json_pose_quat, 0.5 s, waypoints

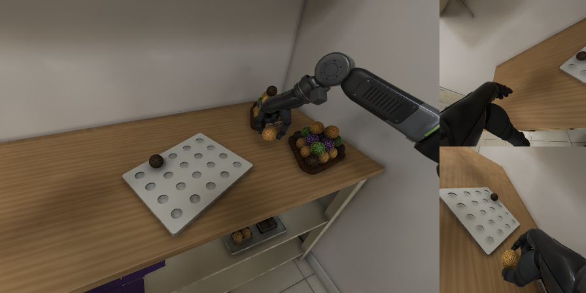R 544 -291 135, 1 1 -100, 65 76 1, 26, tips 15 18 124, 15 71 125, 7 46 63, -10 42 56, -22 42 51. L 318 281 242, 0 0 -100, -88 -48 0, 96, tips 15 12 123, 21 -106 124, 4 -106 125, -13 -107 122, -28 -104 102. Base. Head -15 33. Camera 138 -23 452, 74 -21 -63, -25 -97 3
{"right": {"position": [0.544, -0.291, 0.135], "rotation": [0.001, 0.345, 0.938, 0.004], "gripper": 0.026, "thumb": [0.015, 0.018, 0.124], "index": [0.015, 0.071, 0.125], "middle": [0.007, 0.046, 0.063], "ring": [-0.010, 0.042, 0.056], "little": [-0.022, 0.042, 0.051]}, "left": {"position": [0.318, 0.281, 0.242], "rotation": [0.001, 0.860, -0.510, 0.001], "gripper": 0.096, "thumb": [0.015, 0.012, 0.123], "index": [0.021, -0.106, 0.124], "middle": [0.004, -0.106, 0.125], "ring": [-0.013, -0.107, 0.122], "little": [-0.028, -0.104, 0.102]}, "base": [0.000, 0.000, 0.000], "head": [-0.255, 0.570]}

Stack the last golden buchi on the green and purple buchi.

{"right": {"position": [0.533, -0.439, 0.150], "rotation": [-0.001, 0.371, 0.929, 0.001], "gripper": 0.010, "thumb": [0.016, 0.026, 0.123], "index": [0.016, 0.062, 0.124], "ring": [-0.011, 0.042, 0.056]}, "left": {"position": [0.317, 0.281, 0.243]}, "head": [-0.257, 0.570]}
